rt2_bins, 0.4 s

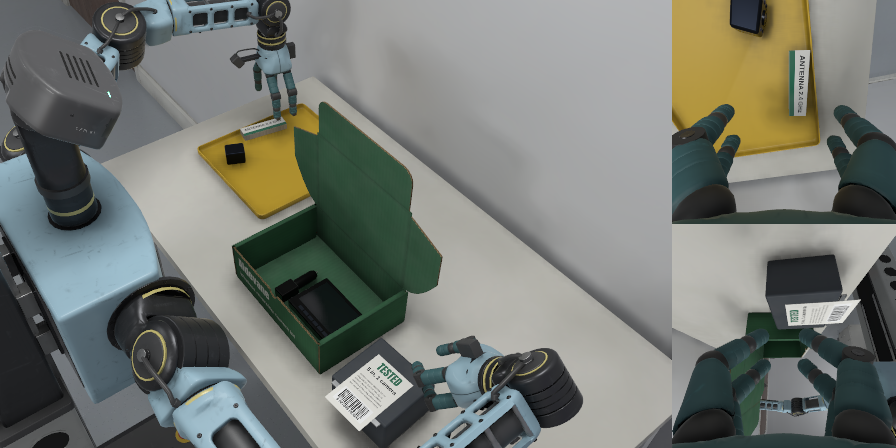R 377 -390 164, 0 69 -72, -100 0 0, 29, tips 19 -23 131, 19 23 131, -19 23 131, -19 -23 131. L 594 364 105, -1 -1 -100, 20 98 -1, 99, tips 19 58 131, 19 -57 131, -19 -57 131, -19 57 131. Base. Camera -68 -738 1020, 42 56 -72, 80 -60 1

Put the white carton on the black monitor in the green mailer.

0 128 128 128 128 128 128 188 128 128 128 128 128 128 128 128 128 128 128 128 128 129 128 128 128 129 28 128 128 128 128 128 128 128 128 128 128 128 128 128 128 128
